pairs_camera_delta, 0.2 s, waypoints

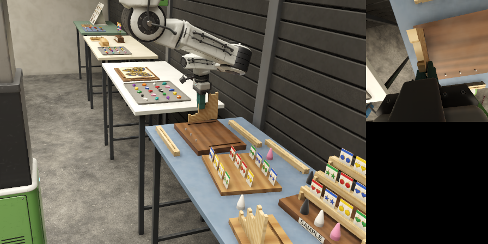R 84 -76 1653, 1 91 41, 35 38 -86, 8. Base. Camera 671, 5 -92 -38

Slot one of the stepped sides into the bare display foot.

position x=-1 y=+0 z=+0 rotation rx=+0.1 ry=+0.1 rz=+0.0 grip=-8 | base forward=+0 left=+0 turn_left=+0.0
